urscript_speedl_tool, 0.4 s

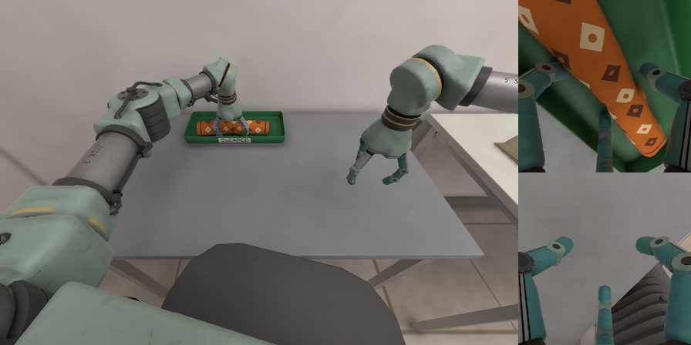R 271 391 340, 0 100 0, 1 0 -100, 80, tips 0 -48 147, 42 24 147, -41 24 147. L -104 493 655, 0 97 23, -1 -23 97, 89, tips 0 52 147, 45 -26 147, -45 -26 147. Camera 520, 0 76 65, 100 0 0

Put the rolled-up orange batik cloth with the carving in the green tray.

speedl(in_tool([0.000, 0.000, 0.000, 0.00, 0.00, 0.00]), a=5) # right
rq_move(111) # right
set_thumb([0.000, 0.000, 0.000]) # right
set_index([0.000, 0.000, 0.000]) # right
set_middle([0.000, 0.000, 0.000]) # right
speedl(in_tool([0.007, -0.002, -0.105, 0.01, 0.00, 0.00]), a=5) # left
rq_move(95) # left
set_thumb([0.000, 0.000, 0.000]) # left
set_index([0.000, 0.000, 0.000]) # left
set_middle([0.000, 0.000, 0.000]) # left
